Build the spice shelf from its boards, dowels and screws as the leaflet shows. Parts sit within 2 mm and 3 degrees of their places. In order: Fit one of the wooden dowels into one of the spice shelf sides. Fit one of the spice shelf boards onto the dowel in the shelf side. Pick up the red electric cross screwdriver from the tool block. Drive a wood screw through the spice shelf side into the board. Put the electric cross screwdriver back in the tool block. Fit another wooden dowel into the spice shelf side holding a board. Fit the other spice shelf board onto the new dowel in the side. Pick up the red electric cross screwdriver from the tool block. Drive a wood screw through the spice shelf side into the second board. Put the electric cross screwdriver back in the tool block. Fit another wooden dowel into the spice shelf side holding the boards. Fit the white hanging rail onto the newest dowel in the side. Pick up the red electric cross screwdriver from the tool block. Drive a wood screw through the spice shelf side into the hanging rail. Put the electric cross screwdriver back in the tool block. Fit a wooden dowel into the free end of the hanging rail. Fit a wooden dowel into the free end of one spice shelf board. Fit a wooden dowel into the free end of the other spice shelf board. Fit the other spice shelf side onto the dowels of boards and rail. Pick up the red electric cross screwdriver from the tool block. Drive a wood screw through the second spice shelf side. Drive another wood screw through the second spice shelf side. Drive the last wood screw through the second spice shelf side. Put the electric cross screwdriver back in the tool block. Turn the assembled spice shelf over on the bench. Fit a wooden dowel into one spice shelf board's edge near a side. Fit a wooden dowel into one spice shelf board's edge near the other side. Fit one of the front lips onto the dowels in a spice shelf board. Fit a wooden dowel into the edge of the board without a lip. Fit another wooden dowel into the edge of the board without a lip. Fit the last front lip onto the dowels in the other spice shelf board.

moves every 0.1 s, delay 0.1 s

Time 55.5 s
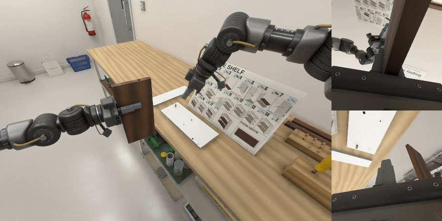C542 R517591372459591510476500403000e593527327 L474582352591500542458500591015e360572286 E494542

hold
hold
hold
hold
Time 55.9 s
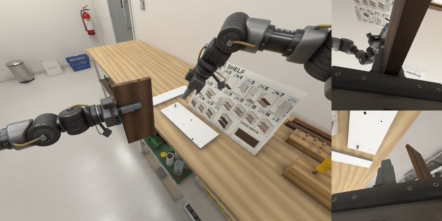C542 R517592372459591510476500403000e593527326 L474583352591500542458500591015e360572286 E494542

hold
R512500501 L502497503505500502500
R526499502 L504493505511499505500
R544499503 L509489511519499509500
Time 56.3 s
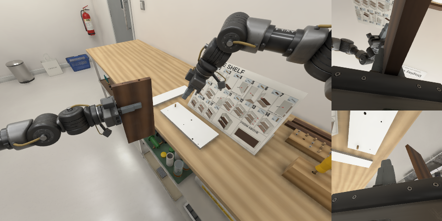C542 R518592372459591510476500403000e595527325 L474583352591500542458498591015e360572286 E494542

R554500505 L513488516525498512500
R550500505 L515490521529498514500
R537500503 L516493523530498515500e518493520
R518500501 L516496524531497515500e520493521
